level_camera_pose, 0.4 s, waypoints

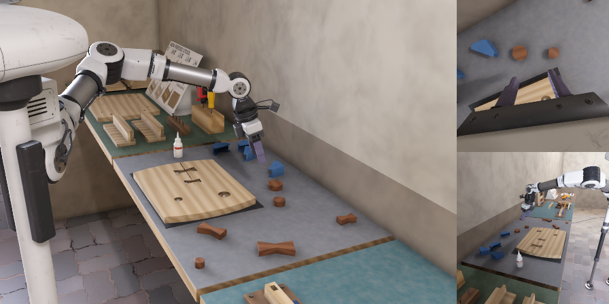R 98 552 1341, 30 95 4, 24 -3 -97, 60. Base. Camera 1535, 1 38 93, 100 -2 0
R525638585530595504524497403060 B500500500

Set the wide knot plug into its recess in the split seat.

R540647571505600500527499404060
